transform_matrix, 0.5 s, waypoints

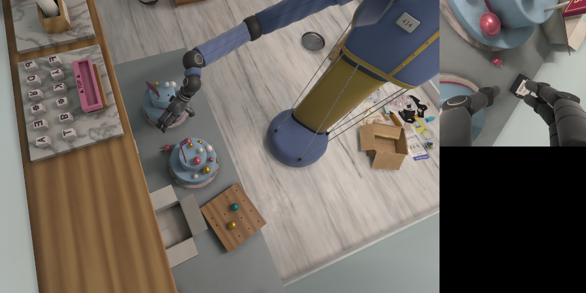R 874 -673 204, 61 -17 -77, 79 5 61, 46, tips 0 -35 177, 15 33 179, -15 33 179. Base. Camera 1157 -250 1262, -31 -13 -94, -57 82 7
matrix: 0.068 0.789 0.611 0.874 0.985 0.045 -0.168 -0.673 -0.160 0.613 -0.774 0.204; gripper: 0.046; thumb: 0.000 -0.035 0.177; index: 0.015 0.033 0.179; middle: -0.015 0.033 0.179
base: 0.000 0.000 0.000

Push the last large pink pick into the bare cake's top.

matrix: -0.389 0.850 0.354 0.927 0.916 0.399 0.047 -0.684 -0.101 0.343 -0.934 0.147; index: 0.015 0.033 0.178
